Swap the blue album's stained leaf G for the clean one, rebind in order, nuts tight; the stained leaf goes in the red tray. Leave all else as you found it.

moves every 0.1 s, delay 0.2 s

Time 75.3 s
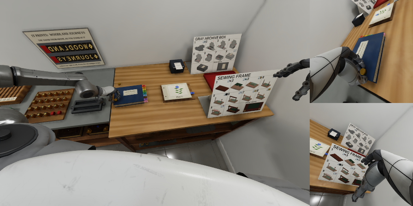C557 R632577320500600500517500599104t509490633i525612635m507613635r489613631e628482218 L427657359500600501440501420025t515473635i526431636m507433636r489457571e361547301 E509557

L501502496500478500500t507448473i496523489m499522487
L501501497500471500500t507449473i496522490r500500497
L502501498500464500500t507450473m500517490r500500497
L503501500501456500500t506458477i496527490m501504500r500500497e506535501
L503501502501453500500t504467484i496526491m501498504r500500497
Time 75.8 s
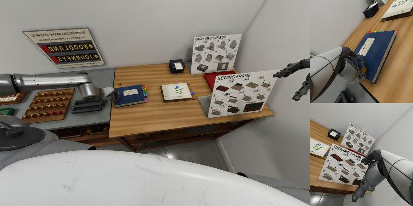C557 R632577320500600500517500599104t509490633i525612635m507613635r489613631e628482218 L427657358500600499468499405003t517461632i526430635m505453624r489457568e359555296 E509557

L503501503501453500500t502476490i495522493m501495505r500499497e519533519
L502502503500453501500t501481493i493517495m501493505r500499497
L501502503500453501500t501488496i495513496m501490505r500499497
L501502503500453501500t500492497i497510497m501488506r500499497
L500502503500454501500t500496499i497508498m501486507e531525525
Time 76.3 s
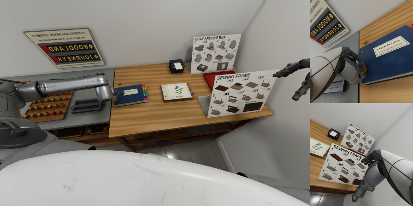C557 R632577321500600500517500599104t509490633i525612635m507613635r489613631e628482219 L427657358501600500551499414004t517461633i528430636m506452627r489456563e364572301 E509557

L500502502500468501500t500498500i498507499m501486508r500499499
Lt500499500i498506499m501485508r500499500e511503511
Lr500499501
Lt500499500i498506499r500500502
Lt499500500i499505499m501488507
